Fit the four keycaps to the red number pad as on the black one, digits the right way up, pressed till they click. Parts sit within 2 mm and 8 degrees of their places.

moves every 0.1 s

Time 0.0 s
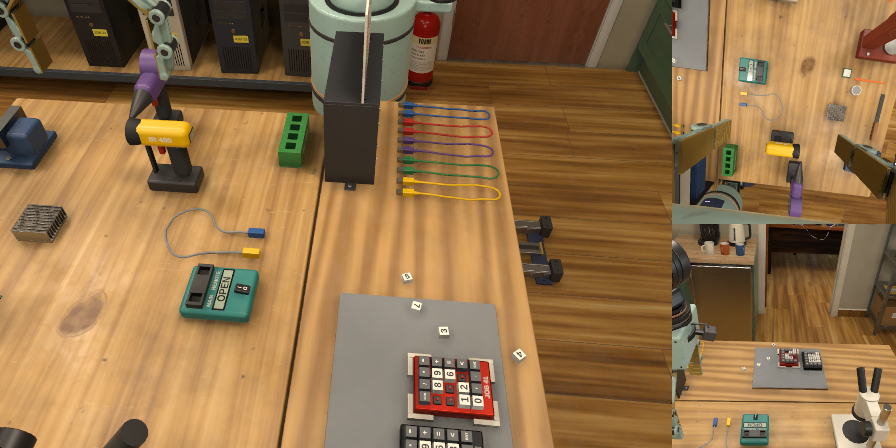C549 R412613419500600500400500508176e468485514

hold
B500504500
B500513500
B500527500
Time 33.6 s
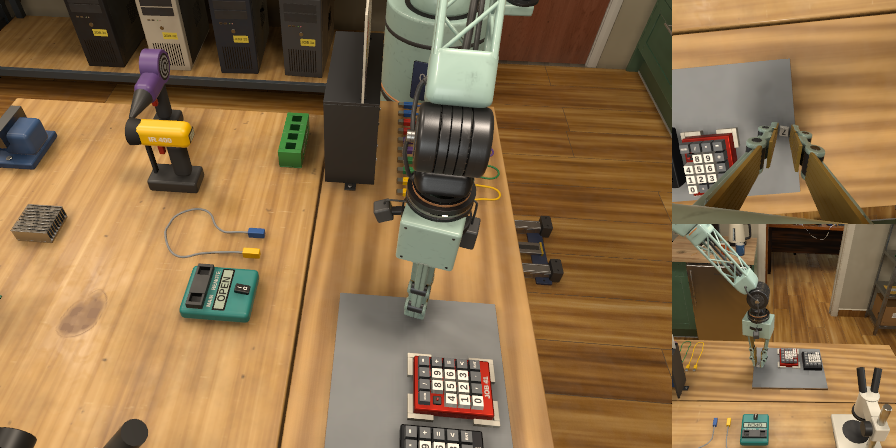C549 R533690372500600500530500595019e546525458

hold
hold
hold
R500495500500499500500
R500489499500497500500
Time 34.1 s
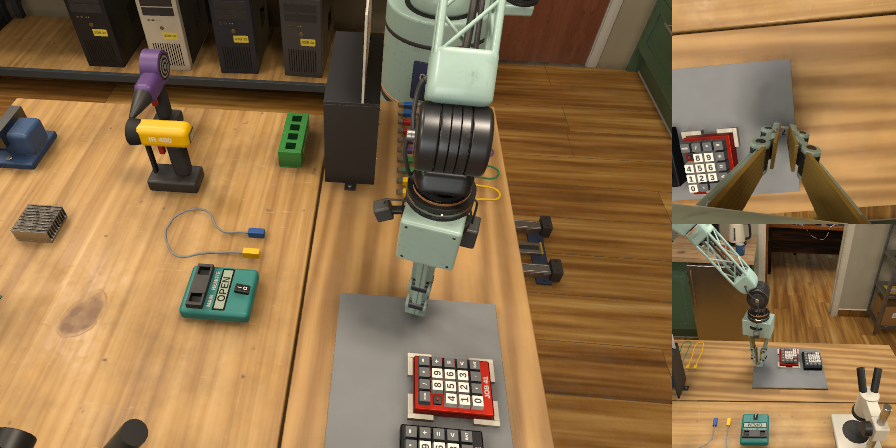C549 R533689372500600500529500596015e546525458

R500483496500490500500
R501481492500483500500
R501483488500474500500
R501486485500468500500
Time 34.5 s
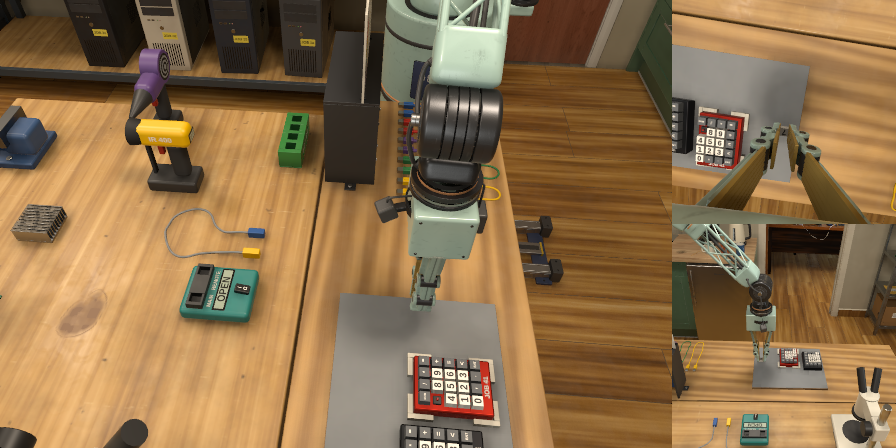C549 R533681369500600499500501600015e546522460

R501492483501463500500
R501496481500459500500
R501499481500458500500
R501500481500458500500
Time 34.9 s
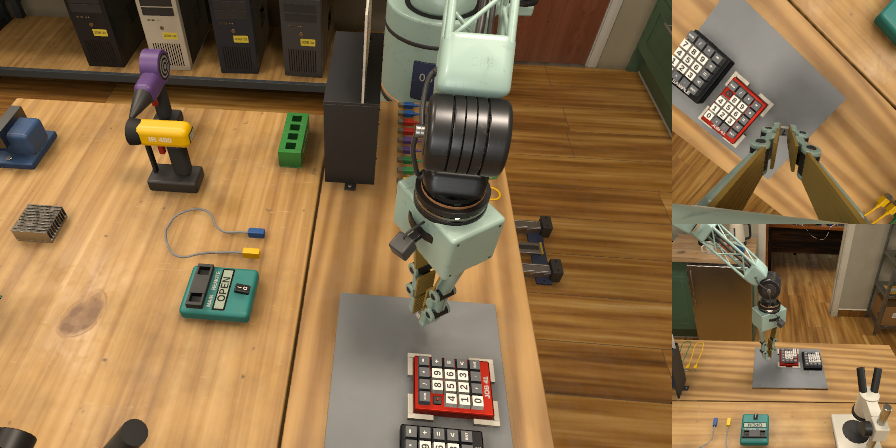C549 R533680361500600501445499583015e547526457

R501501481500458500500
R501500482499458500500
R501501481499458500500
R501500481499458500500
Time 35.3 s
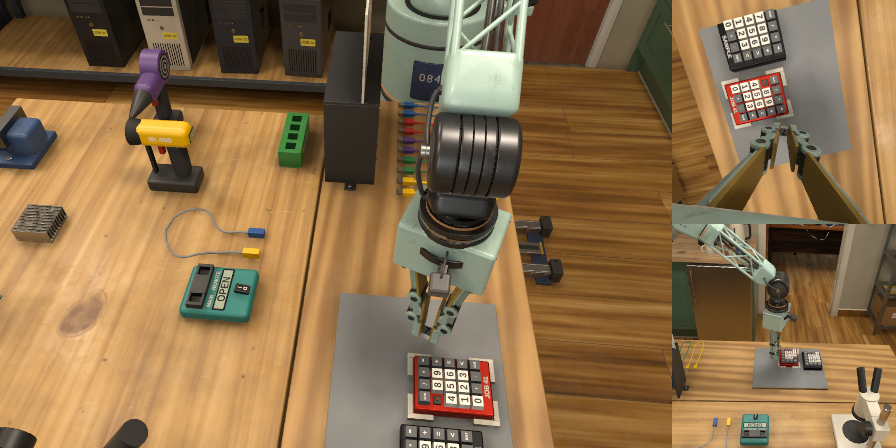C549 R534680353500600501407500536015e547532453

R501500481499457500500
R501501481499457500500
R501500481499458500500
R501501481499458500500
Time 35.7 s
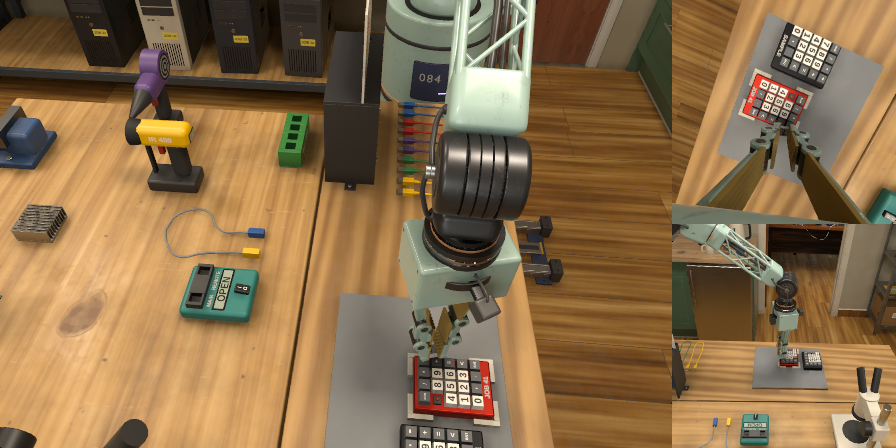C549 R535680345500600501403500475015e548538448

R502501481499458500500
R502500481499458500500
R501500482499461500500
R501500484499464500500
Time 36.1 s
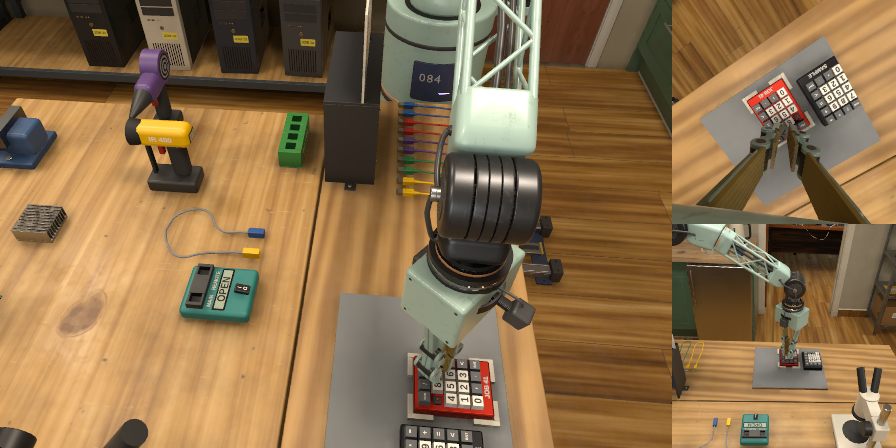C549 R535680338500600501434500425015e548546444

R501500485499468500500
R501501487499471500500
R501500489499475500500
R501500491499479500500
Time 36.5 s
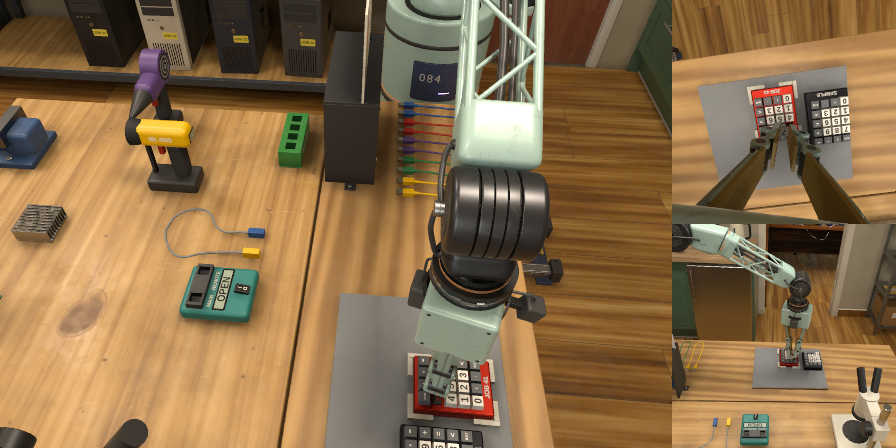C549 R536680333500600500469500405015e548551442

R501501492499483500500
R500501494500486500500
R500499495500490500500
R500500496499493500500
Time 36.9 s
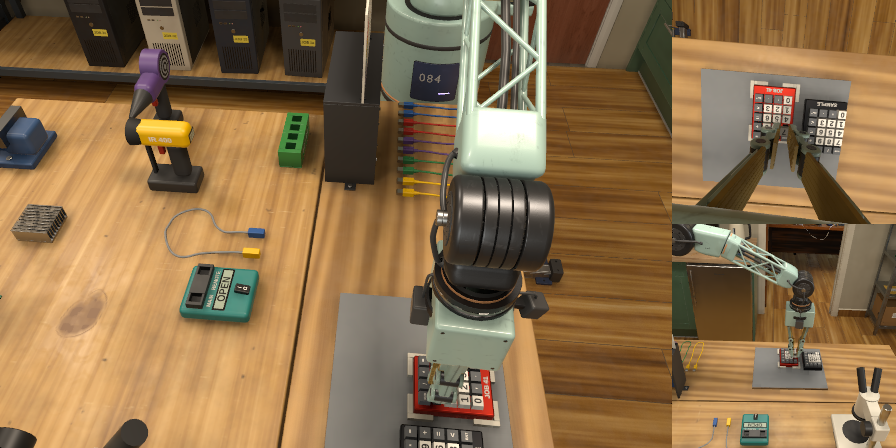C549 R536680330500600501488501401015e548555440

R500501498499495500500
R500499499499497500500
R500500499500498500500
hold
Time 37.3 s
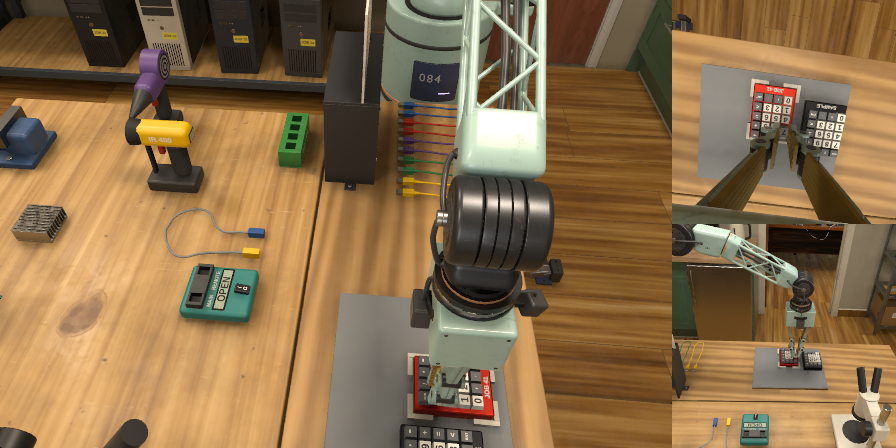C549 R536680330500600500492500400015e548555440

hold
hold
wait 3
R500503500
R500506500
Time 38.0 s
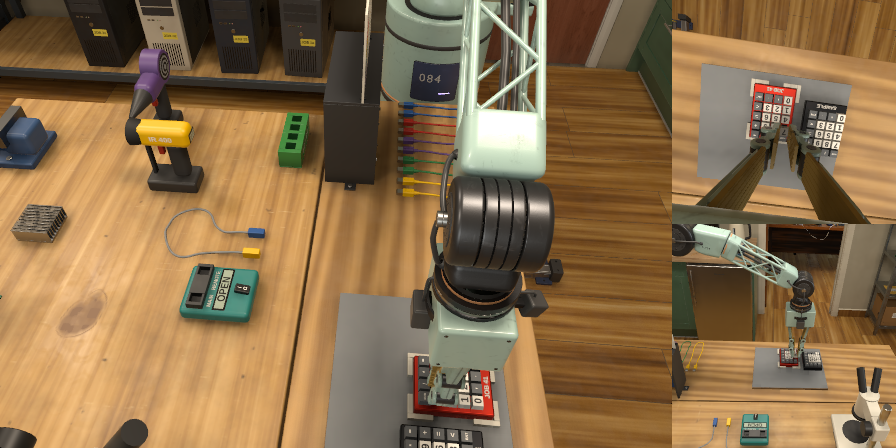C549 R536680330500600500492500400015e548555440

R500508500
R500507500
R500506500
R500505500
